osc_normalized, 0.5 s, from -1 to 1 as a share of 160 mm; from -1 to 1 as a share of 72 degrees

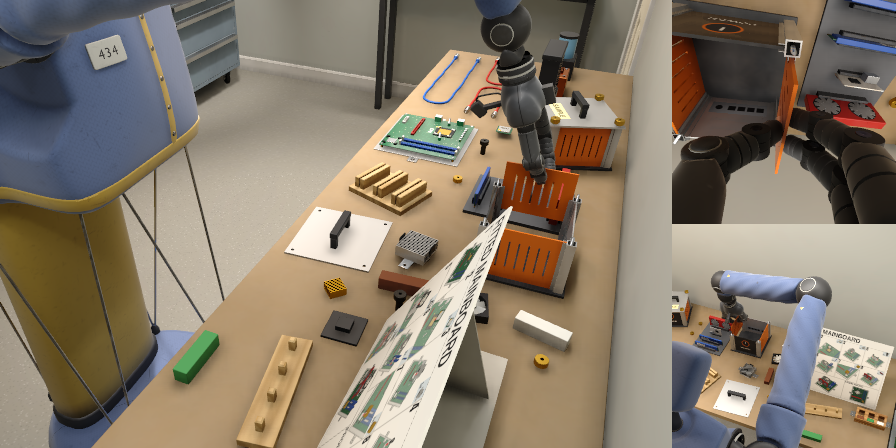R 847 198 155, 38 7 -92, -7 100 4, 0, tips 0 -11 176, 15 10 178, -15 8 178. Base. Camera 837 -772 662, -30 76 -57, 93 37 1

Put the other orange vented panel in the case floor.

[0.001, 0.000, -0.290, 0.000, 0.000, 0.000, 0.99, 0.000, 0.000, 0.000, 0.000, 0.000, 0.000, 0.000, 0.000, 0.000, 0.000, 0.000, 0.000]
